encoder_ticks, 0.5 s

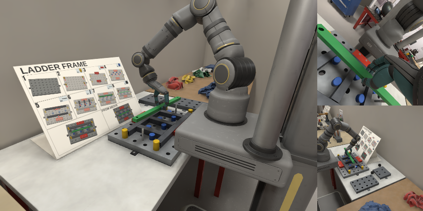R joints 35 33 39 112 -12 80 -162, 331 -1 106, 0 2 -100, -100 9 0, 16, tips 13 24 104, 20 53 105, 6 53 105. Torso joints 590. Base. Camera -10 613 388, 46 -81 -37, -86 -51 3
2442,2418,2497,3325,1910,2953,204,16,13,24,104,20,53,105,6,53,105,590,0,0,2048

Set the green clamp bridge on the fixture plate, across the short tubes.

2441,2447,2480,3329,1857,2936,167,2,15,47,95,18,39,100,5,41,100,590,0,0,2048
